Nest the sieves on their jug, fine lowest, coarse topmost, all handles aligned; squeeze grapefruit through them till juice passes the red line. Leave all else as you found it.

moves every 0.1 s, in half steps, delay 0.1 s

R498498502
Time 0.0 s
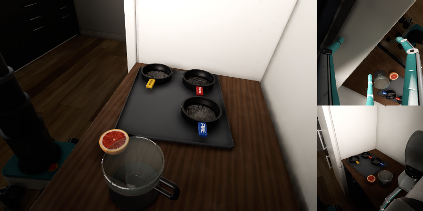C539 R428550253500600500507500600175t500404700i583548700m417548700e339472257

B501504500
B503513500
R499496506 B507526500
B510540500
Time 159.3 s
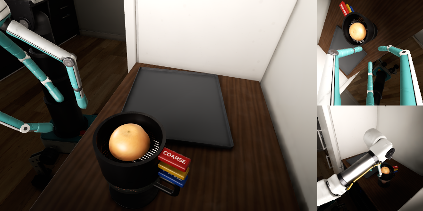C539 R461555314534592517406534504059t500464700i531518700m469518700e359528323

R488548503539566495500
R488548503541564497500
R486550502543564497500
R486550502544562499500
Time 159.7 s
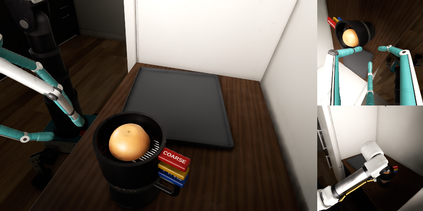C539 R460563314544587522416531544059t500464700i531518700m469518700e355539330

R486552502544562499500
R488552503546560500500
R488554503548558500500e493560562
R488554503550558502500e497556562
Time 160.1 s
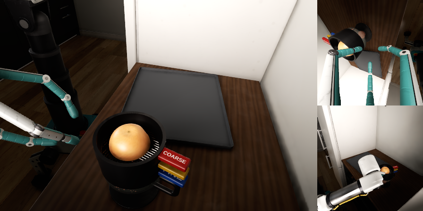C539 R459571315553581526436517575059t500464700i531518700m469518700e351549339

R488556503550556502500e499554560
R488560503552554504500e501548559
R488564503552552502500
R492568503552548504500
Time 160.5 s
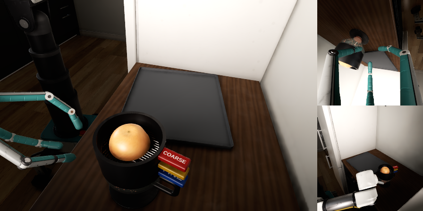C539 R458579315561573530463493592059t500464700i531518700m469518700e350557349

R498572502546542504500
R504574502536532502500
R506572501526522503500
R508562503
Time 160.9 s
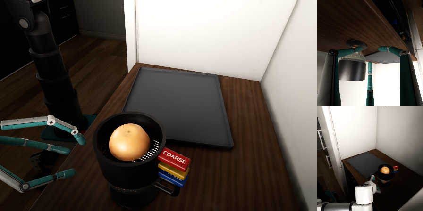C539 R457590315567566533486468593059t500464700i531518700m469518700e351564357

R508546501506506501500
R506530503
hold
hold
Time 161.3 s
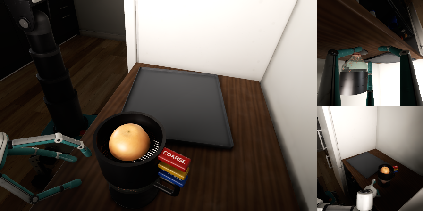C539 R459599315569564534491461592059t500464700i531518700m469518700e353566360

hold
hold
hold
hold
